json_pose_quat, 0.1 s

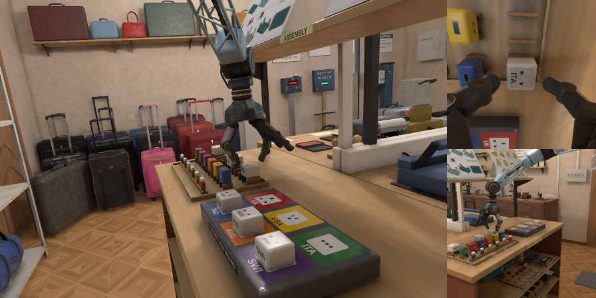R 795 -157 91, 4 -2 -100, 94 -34 4, 59, tips 0 -42 175, 30 125 157, 0 40 178, -30 124 157. Camera 247 -771 304, 58 78 -21, 79 -61 -9
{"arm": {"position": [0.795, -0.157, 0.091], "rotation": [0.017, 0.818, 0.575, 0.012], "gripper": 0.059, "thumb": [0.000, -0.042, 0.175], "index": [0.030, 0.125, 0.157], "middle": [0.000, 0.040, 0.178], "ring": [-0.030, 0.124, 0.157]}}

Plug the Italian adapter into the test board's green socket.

{"arm": {"position": [0.796, -0.157, 0.072], "rotation": [0.018, 0.818, 0.574, 0.012], "gripper": 0.051, "thumb": [0.000, -0.038, 0.175], "index": [0.030, 0.125, 0.156], "middle": [0.000, 0.036, 0.178], "ring": [-0.030, 0.125, 0.157]}}
